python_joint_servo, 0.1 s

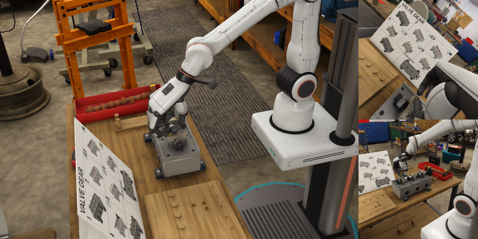R joints -6 -6 125 0 29 -18, 562 86 152, -1 -1 -100, 98 20 -1, 2, tips 24 50 155, 25 85 157, 9 62 105, -14 57 94, -30 56 84. Torso joints 472. Base. Camera 758 1172 958, -17 -81 -56, -97 24 -5
arm.servo_j([-0.106, -0.107, 2.181, -0.006, 0.504, -0.322])
arm.gripper.move(0.002)
arm.move_thumb(0.024, 0.050, 0.155)
arm.move_index(0.025, 0.085, 0.157)
arm.move_middle(0.009, 0.062, 0.105)
arm.move_ring(-0.014, 0.057, 0.094)
arm.move_little(-0.030, 0.056, 0.084)
torso.move(0.472)
base.move(0.000, 0.000, 0.000)

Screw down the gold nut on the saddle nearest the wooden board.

arm.servo_j([-0.053, -0.085, 2.159, 0.250, 0.557, -0.740])
arm.gripper.move(0.001)
arm.move_thumb(0.025, 0.050, 0.155)
arm.move_index(0.026, 0.084, 0.157)
